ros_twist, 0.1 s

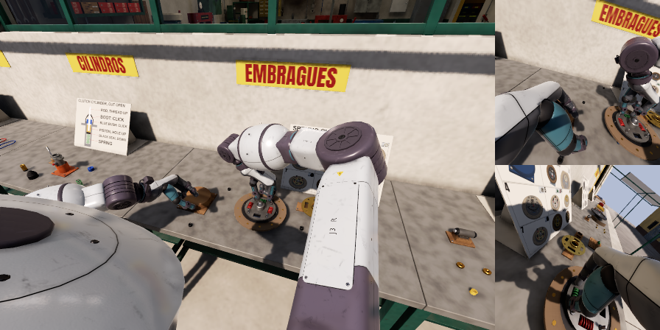R 793 -68 69, 0 0 -100, -11 -99 0, 15, tips 22 33 153, 23 83 155, 8 55 81. L 667 181 121, 17 -69 -71, -97 -25 0, 26, tips 21 -26 153, 22 -91 155, 9 -55 93. Base. Camera 113 -175 704, 80 20 -57, 23 -97 -2

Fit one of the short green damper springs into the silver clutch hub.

right_twist: {linear: {x: 0.011, y: 0.002, z: 0.015}, angular: {x: 0.00, y: 0.00, z: 0.00}}
right_gripper: {position: 0.016}
right_thumb: {thumb_x: 0.000, thumb_y: 0.000, thumb_z: 0.000}
right_index: {index_x: 0.000, index_y: 0.000, index_z: 0.000}
right_middle: {middle_x: 0.000, middle_y: 0.000, middle_z: 0.000}
left_twist: {linear: {x: 0.000, y: 0.000, z: 0.000}, angular: {x: 0.00, y: 0.00, z: 0.00}}
left_gripper: {position: 0.027}
left_thumb: {thumb_x: 0.000, thumb_y: 0.000, thumb_z: 0.000}
left_index: {index_x: 0.000, index_y: 0.000, index_z: 0.000}
left_middle: {middle_x: 0.000, middle_y: 0.000, middle_z: 0.000}
cmd_vel: {linear: {x: 0.000, y: 0.000}, angular: {z: 0.00}}
